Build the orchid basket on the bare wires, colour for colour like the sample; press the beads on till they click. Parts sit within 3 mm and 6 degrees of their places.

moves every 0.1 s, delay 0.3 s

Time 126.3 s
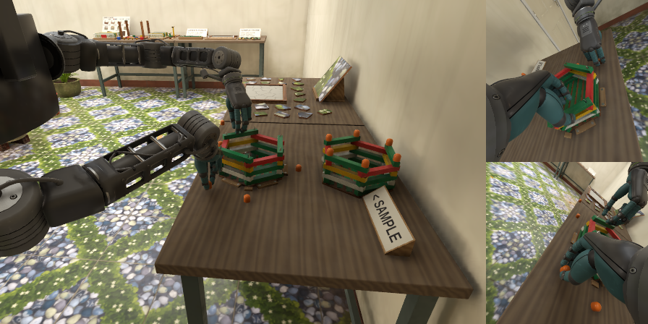C529 R477606428500600499511501599010t515534624i524558625m506561625r490541561e418562338 L498587479501600499459502591029t514475624i524431626m506431625r490460566e417543554

R544469512t501512496r500501498 L474535538
R547480512t501514496i498493498m500492497 L478538533501501501500
R540492511t501515495m500492496r500501499 L483533525
R529499508 L488523517
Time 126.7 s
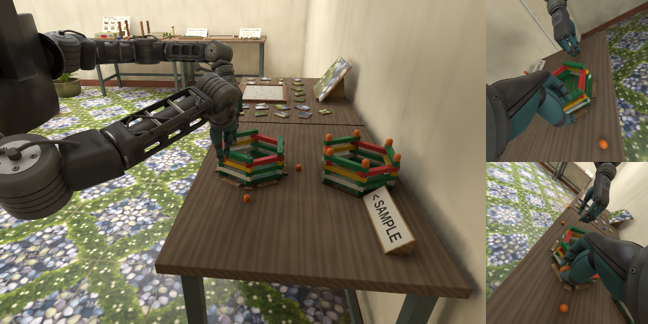C529 R490588431499600500511500599009t515535624i524557625m506561625r490542558e425552347 L490587491501600499459501591029t514475624i524431626m506431625r490460566e407541562

R515503503500500499500 L494512508
L498505502
R501501499
L500500500
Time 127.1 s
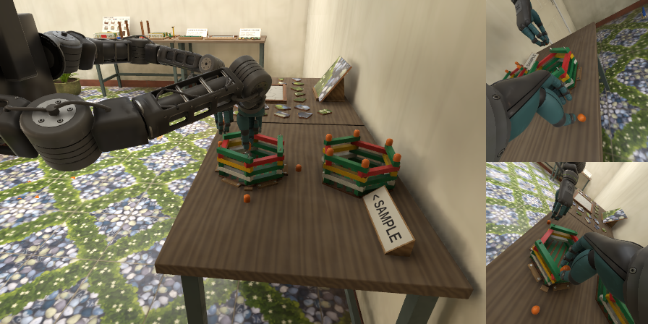C529 R505583435499600500511500599009t515535624i524557625m506561625r490543556e430544367 L482600502500600500460500591029t514475624i524431626m506431625r490460566e397541567

hold
hold
R497503499 L500511501
R494505498 L500523501500501500500
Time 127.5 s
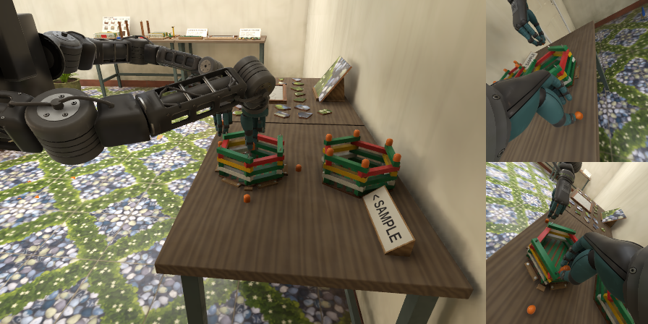C529 R507583436500600500511500599009t515535624i524557625m506561625r490543556e430543368 L482601502500600500460500592029t514475624i524431626m506431625r490460566e397541568

R494507499 L499528501
R497506499 L499523501e504502498
R500505501 L501516501
R501505500 L501510501
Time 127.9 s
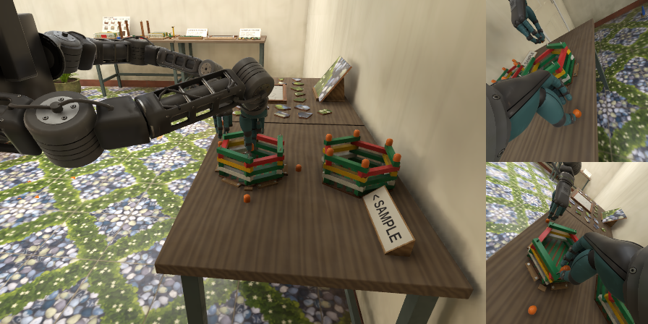C529 R506584436500600500511500599009t515535624i524557625m506561625r490543556e430545367 L482605503500600500460500592029t514475624i524431626m506431625r490460566e397543567

R500505500 L500506499
R500506500
R500505500 L500500500
R500504500
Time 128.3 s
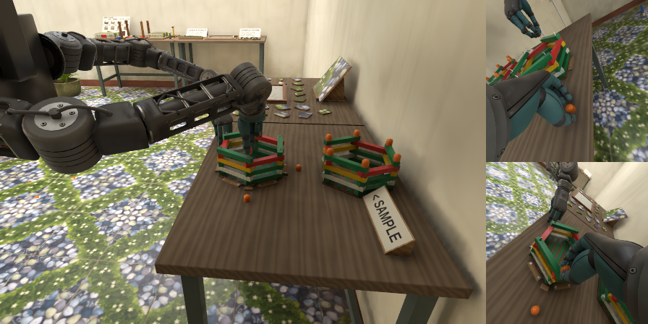C529 R505586435500600500511500599009t515535624i524557625m506561625r490543556e430546366 L482612503500600500460500592029t514475624i524431626m506431625r490460566e398543567

R500503500
Re499498498
hold
hold
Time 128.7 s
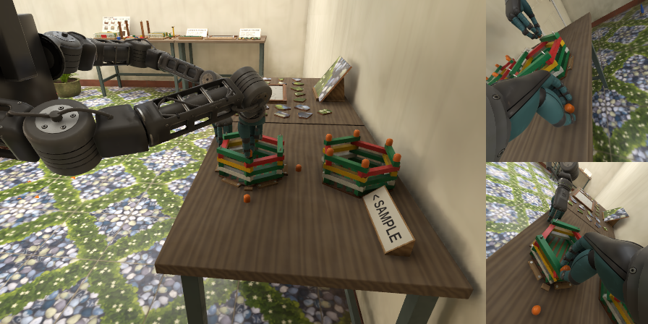C529 R505588435500600500511500599009t515535624i524557625m506561625r490543556e429547366 L482613503500600500461500592029t514475624i524431626m506431625r490460566e398544567

R500500500t500514495m500491496
Rt500507498i499496499m500496499 Lt501496500i500505500m500505500
Rt501500500i500501500m500499500
Rt500498500i500502500m500502500 Lt500496500i500506500m500505500
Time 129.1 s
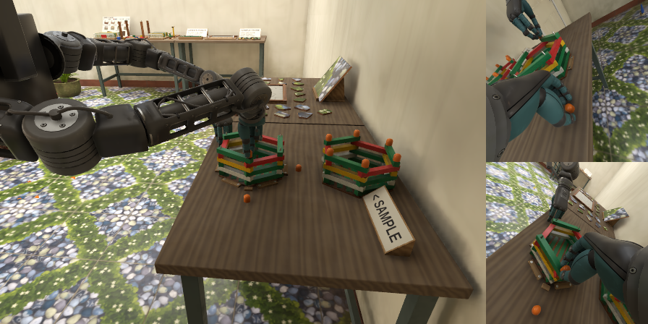C529 R505589435500600500511500599009t515535624i524557625m506561625r490543556e429547365 L482613503500600500460500592029t514475624i524431626m506431625r490460566e398544567

Rt500496500i500504500m500504500 Lt500497500i500506500m500505500
Rt500492500i500511500m500509500r500499502 Lt500497500i500506500m500505500
Rt500492500i500511500m500509500r500499505 Lt500497500i500506500m500505500
Ri500507500m500504500r500499505 Lt500496500i500506500m500505500
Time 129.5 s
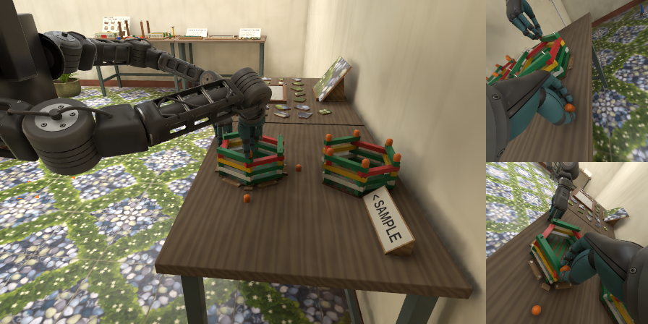C529 R505589435500600500511500599012t516533624i524559625m506562625r490543556e430547365 L482613503500600500460500592021t515472624i524436626m506436625r490460566e398544567

Rt500498500r500499505 Lt500496500i500506500m500505500
Rr500499505 Lt500498499i499502499m500501499
Rr500499505 Lt501491498i499504498m500503498r500499499
Lt502484495i498506497m500506497r500500497
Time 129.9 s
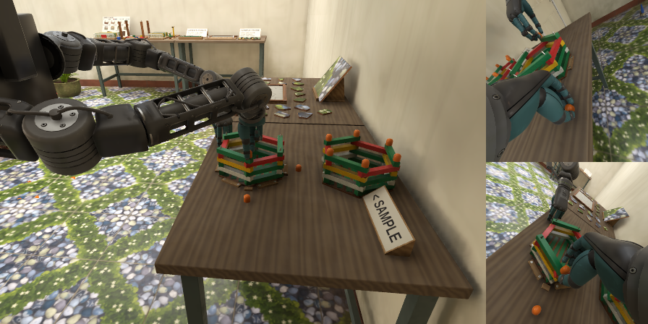C529 R505589435500600500511500599029t515525624i524569625m506571625r490542560e430547365 L482613503500600500460500592013t515469624i524442626m506441626r490460566e398544567

Lt502483495i498508497m500507497
R500492499500501500500 L500492498t502483494i498509496m500509496r500500497
R500478498 L501476496i498510497r500500497
R500473490500504500500 L504462489
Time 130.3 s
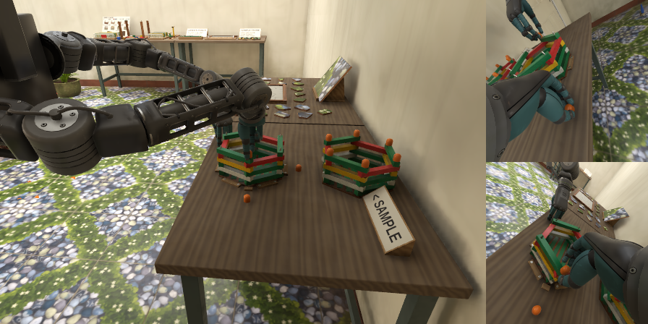C529 R505589435500600500511500599029t515525624i524569625m506569625r490541566e430547365 L482613503500600500461500592010t515468624i524444626m506442625r490460565e398544567

R499480479501509500500 L508455480t501484495r500500497
R498498468500513500500 L509454470
R497516462500515500500e488513455 L510456465r500499497
R497531467500514500500 L512462462
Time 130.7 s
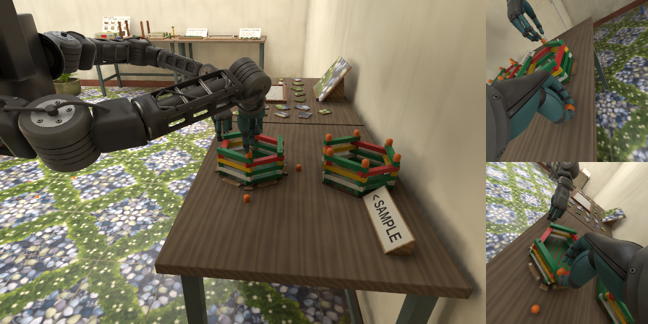C529 R505582434500600500513500599029t515525624i524569625m506569625r490541566e430544363 L482605501500600500460500592009t515467624i524444626m507442625r490460561e398542567

R498542476500510500500 L514471459
R499541488500505500500 L513482461r500499499e529498480
R499534495500502500500 L510493469500499499500
R500521499 L506500481
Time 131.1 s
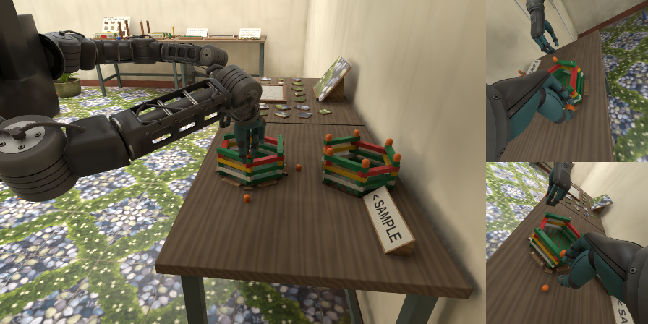C529 R504586421500600500532500595029t515525624i524569625m506569625r490541566e426549347 L486587488500600500460500592009t515468624i524444626m507442625r490459558e406541563

L503502491r499499499
R500502500 L501501498500500500500
hold
hold
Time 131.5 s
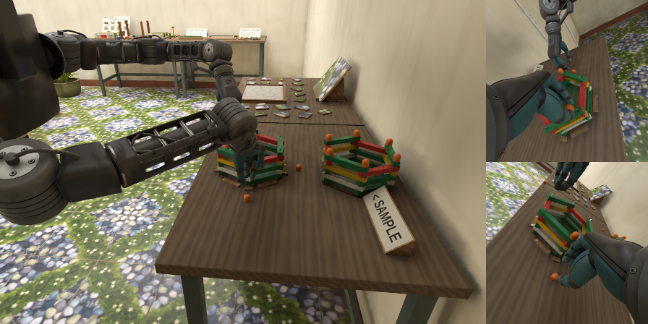C529 R504600417500600500537500593029t515525624i524569625m506569625r490541566e423555344 L491583475500600500460500592009t515468624i524444626m507442625r490458557e415541556

R500512499 L497502499
R500523499 L495504498
R499528499 L495506499
R499523500 L497507500
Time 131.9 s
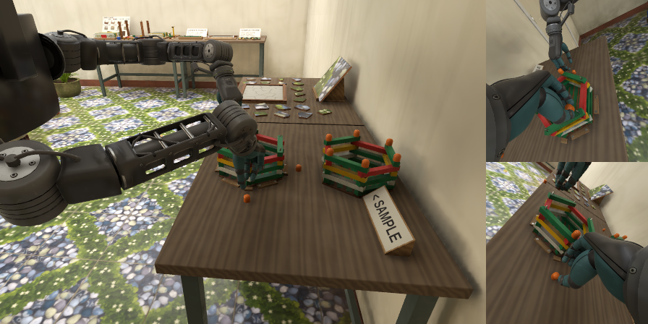C529 R504600417500600500537500593029t515525624i524569625m506569625r490541566e423556344 L491583475500600500460500592009t515468624i524444626m507442625r489457556e416541556

R500517500 L500506500
R501511500 L501505500
R500505500 L501505500
L500506500
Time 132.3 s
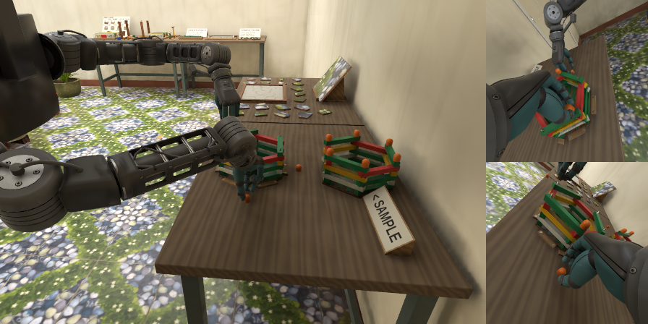C529 R503610417500600500537500593029t515525624i524569625m506569625r490541566e422560346 L489585474500600500460500592009t515468624i524444626m507442625r489457556e415542556

L499506500
L500505500
hold
hold
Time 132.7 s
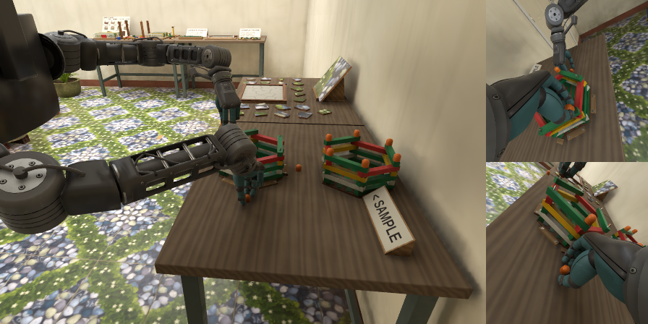C529 R504613417500600500537500593029t515525624i524569625m506569625r490541566e422561346 L490587474500600500460500592009t515468624i524444626m507442625r489457556e415542556

Lt502483494
hold
hold
Rt500504500i500495500m500495500 Lt501491497i499504498m500504498
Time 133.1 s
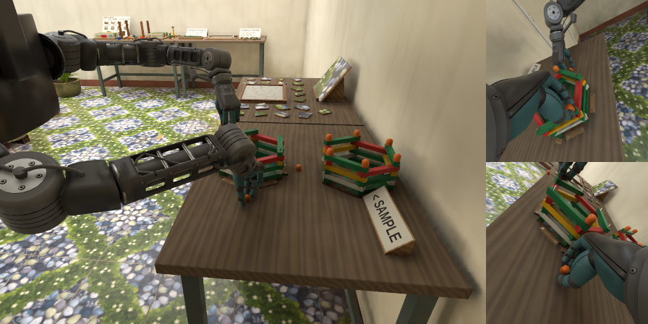C529 R503613417500600500537500593029t515525624i524569625m506569625r490541566e422561346 L490589474500600500460500592009t515468624i524444626m507443625r489457556e415543556

Lt500501500i500501500m500501500
Rt500504500i500495500m501495500 Lt500502500i500498500m500498500
Rt500504500i500495500m501495500 Lt500504500i500496500m500496500
Ri500495500m500495500 Lt500509500i501487499m500489500r500501502
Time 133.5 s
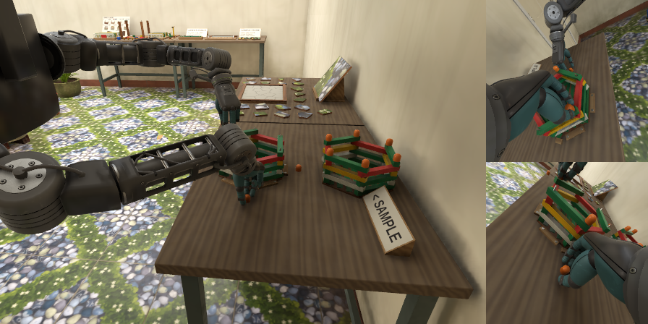C529 R503613417500600500537500593028t515526624i524568625m506568625r490541566e422561346 L490589474500600500460500592009t515468624i524444626m507443625r489457556e415543556

Rt500503500i500495500m500495500 Lt500509500i499486499m500489500r500501505
Rt500503500i500495500m500495500 Lt500503500i499491500m500493500
Rt499499500i500495500m500499500 Lr501501506
Ri500494500 Li500501500r501501505
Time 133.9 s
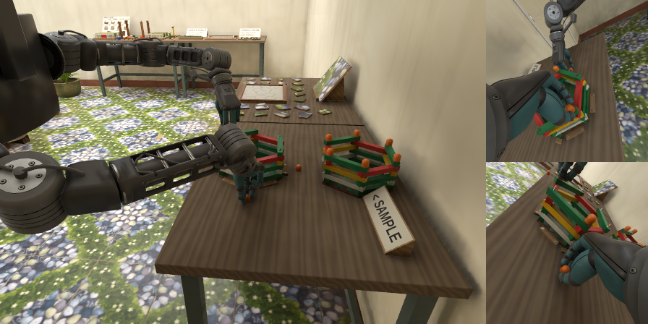C529 R503613417500600500537500593016t515531624i524561626m507562625r490541566e422561346 L490589474500600500460500592019t515473624i524439626m507438625r489457556e415543556

Rt500502499i500499499m500498499 Lr501501505
Rt501510498i499498499m500495498r500500499
Rt502516496i499496498m499493497r500500497
R500491500t502514496 L499492501
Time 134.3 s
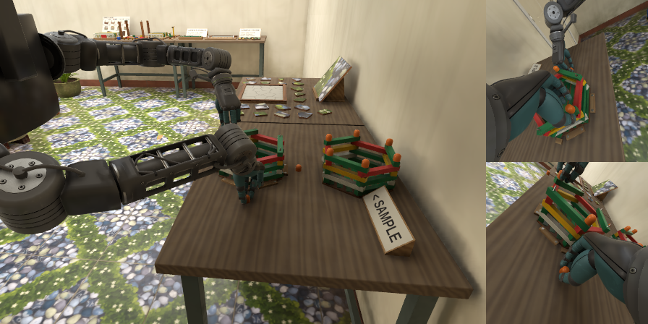C529 R504612417500600500537500593013t515530625i524556626m506560626r490541566e422561346 L490589474500600500460500592030t515476624i523430626m507431625r490459563e415543556

R500475500m499493497r500500497 L499477503
R500458502500501500500i498494498m500492497r500500497e505480493 L499471512500499500500
R499447505500502500500t500511497e506475493 L499480527500498500500
R494446513500503500500t500512497r500500497e506476496 L496497542500496500500
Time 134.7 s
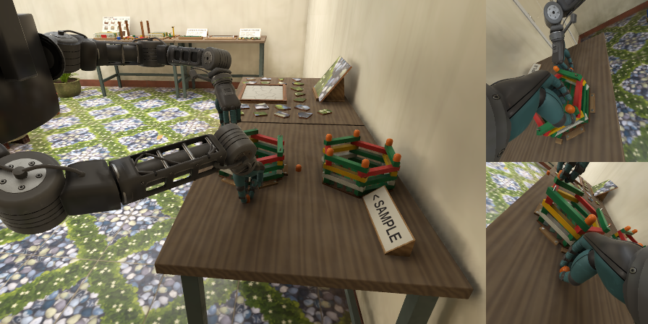C529 R503612417500600500537500593009t516533624i524556626m506559625r490541564e422561346 L489588474500600500460500592030t515476624i524431625m507431625r490460566e415543556

R488450523500505500500r500500497e505479499 L494508552500495500500
R482462535500508501500t500513496e505484504 L493515556500495501500
R478476544500510501500i499494497m500492496r500501497e505490509 L494516557500495501500
R475490550500511500500t500515495i499493497m500491496e506494514 L494516557500495500500
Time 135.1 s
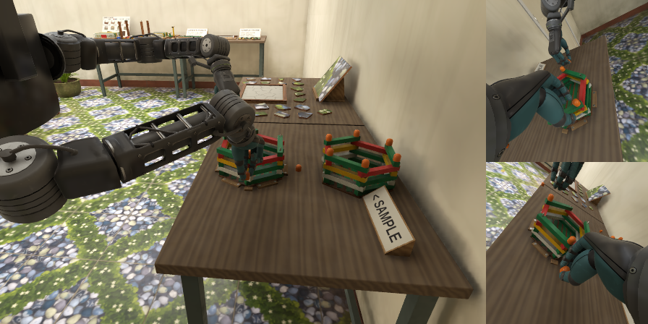C529 R503593419500600500539500592009t516533624i523556625m506559626r490541561e424552343 L489580484501600500457500590030t515476624i524431625m507431625r490460566e409540561

R475498550501511500500t501516494i499492497m500490495e506496516 L494516557501495500500
R478502544501510500500i498493498r500501499 L493517557501495500500
R484504532500508500500 L494516556500495500500
R490503520500505500500r500501499 L494516557500495500500
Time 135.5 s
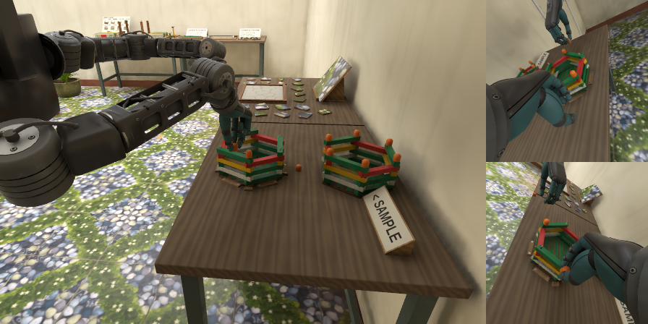C529 R494582435500600499550501586009t516533624i524555625m506559626r490541557e426547347 L486586506500600500451500587030t515476624i524431625m507431625r490460566e396538568

L494516556500495500500
L495516555500495500500
R500501499 L495516554500495500500
L495514547500495501500
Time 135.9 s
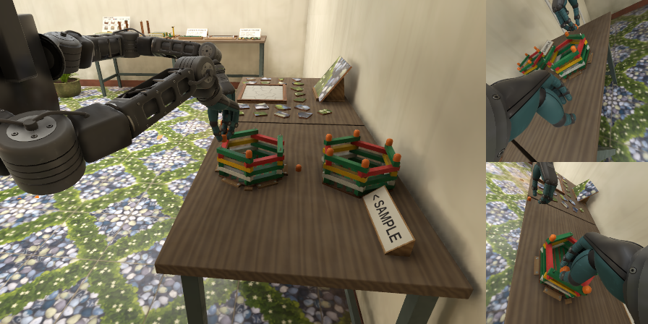C529 R487582449500600500560500580009t516533624i523556625m507559625r490542556e428547352 L483593530500600500445500583030t515476624i524431625m507431625r490460566e386535572

L496510535
L498506521500498500500
L500503509
L500501502
